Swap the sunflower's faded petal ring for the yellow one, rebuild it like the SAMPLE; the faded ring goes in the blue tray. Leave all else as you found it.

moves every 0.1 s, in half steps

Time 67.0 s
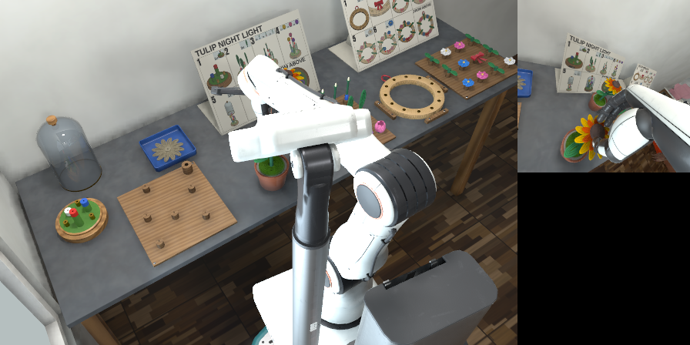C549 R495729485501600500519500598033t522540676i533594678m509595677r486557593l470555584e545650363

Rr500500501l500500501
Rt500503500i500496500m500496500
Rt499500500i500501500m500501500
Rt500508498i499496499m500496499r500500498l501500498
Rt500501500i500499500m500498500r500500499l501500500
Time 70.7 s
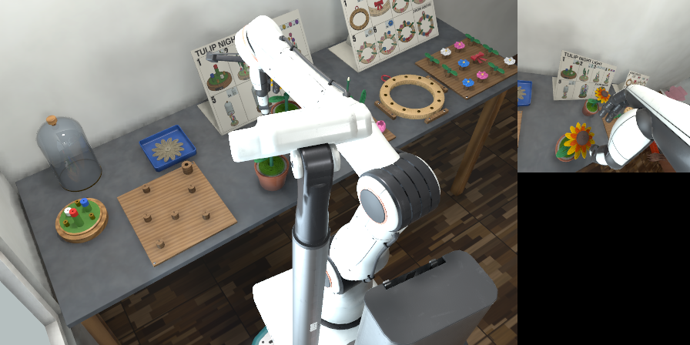C549 R495705484501600500519500598065t521523676i534609678m509609678r486557594l470555585e546651361

hold
hold
hold
hold
hold
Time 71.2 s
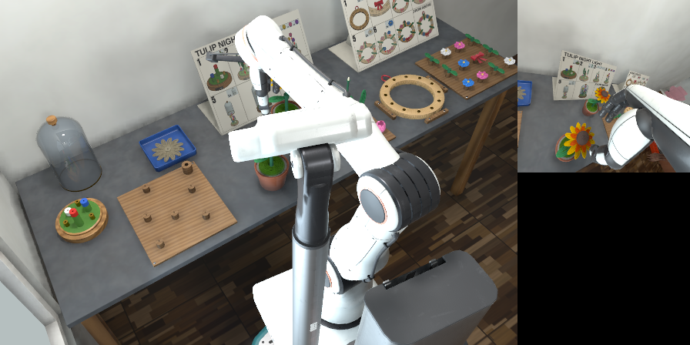C549 R495705484501600500519500598065t521523676i534609678m509609678r486557594l470555585e546651361

done
